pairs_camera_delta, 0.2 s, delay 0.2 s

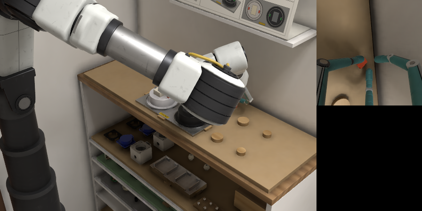R 252 -30 1454, 20 32 92, 94 -34 -9, 24, tips 0 -19 200, 16 10 199, -16 9 199. Base. Camera 1688, -2 -84 -55

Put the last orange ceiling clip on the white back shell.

position x=+1 y=+5 z=+3 rotation rx=+0.1 ry=-0.5 rz=-0.8 grip=-1 thumb thumb_x=+0 thumb_y=+0 thumb_z=+0 index index_x=-1 index_y=+0 index_z=-1 middle middle_x=+0 middle_y=+0 middle_z=+0 | base forward=+0 left=+0 turn_left=+0.0
